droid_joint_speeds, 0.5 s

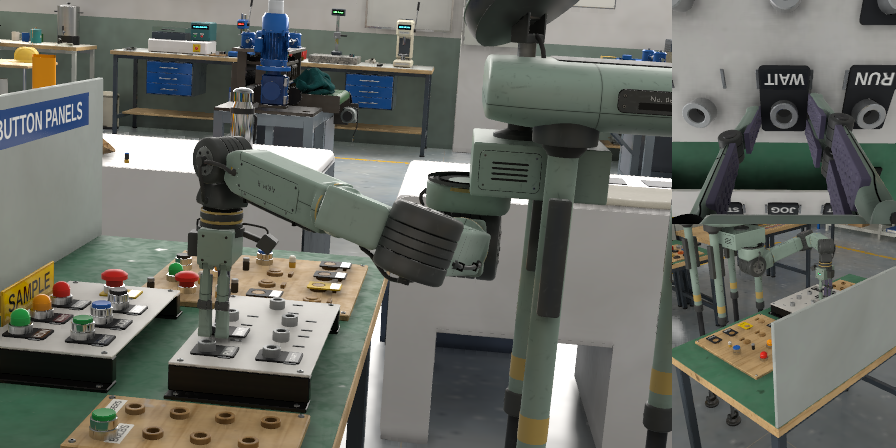R joints -85 100 75 122 73 97 141, 588 151 58, 0 0 -100, 0 100 0, 43. Torso joints 618. Base. Camera 253 1642 532, 11 -97 -20, -99 -12 6

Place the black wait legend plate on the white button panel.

[0.00, -0.01, 0.01, 0.01, 0.01, -0.01, 0.00, 0.55, 0.000, 0.000, 0.000, 0.000]
